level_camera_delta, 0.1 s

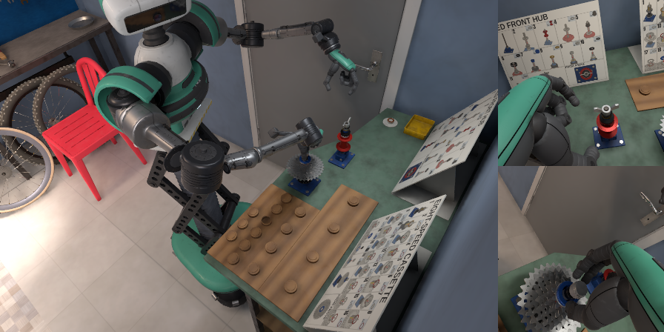R 102 823 788, 1 100 2, 16 -2 99, 31, tips 15 24 124, 23 69 125, 6 70 125, -10 40 66, -22 39 60. L 242 724 977, -19 90 -38, -89 1 46, 40, tips 15 -9 117, 15 -85 118, 6 -43 75, -9 -40 66, -21 -39 60. Base. Camera 995, -8 74 67, 99 10 0

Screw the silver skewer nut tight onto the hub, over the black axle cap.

R501501500500446500499t500500500i500500500m500500500r500500500l500500500 L500500501500500500499t500499500i500500500m500500500r500500499l500500500 B500500500
